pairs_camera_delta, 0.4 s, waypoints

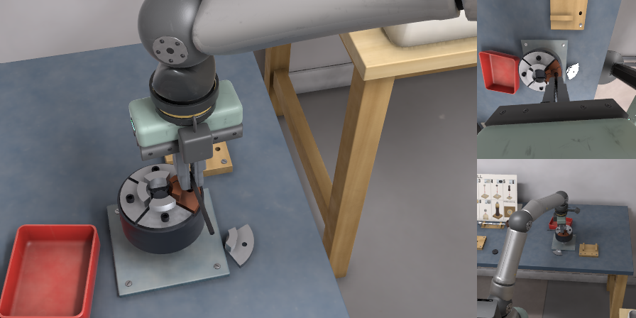R -56 20 806, -1 64 77, 95 -24 21, 4. Camera 768, 1 -64 -77

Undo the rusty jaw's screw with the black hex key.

position x=+3 y=-2 z=+2 rotation rx=+0.5 ry=-23.0 rz=-27.9 grip=-4
